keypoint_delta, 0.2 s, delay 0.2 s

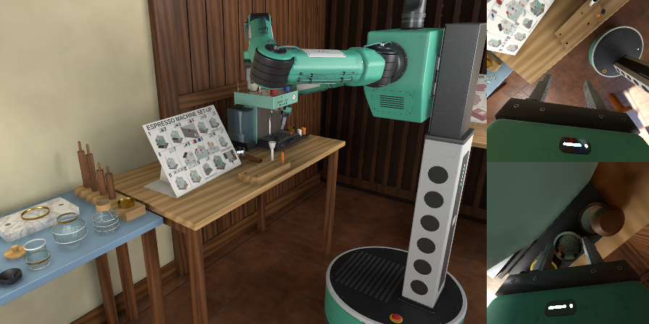R 198 578 2111, -21 98 -6, -26 1 97, 56. L 53 223 1382, -1 100 1, 100 1 1, 64. Base. Camera 628, -1 35 94, 100 2 0

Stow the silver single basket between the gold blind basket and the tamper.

R500501501498499509503499490 L500500501 B500500500
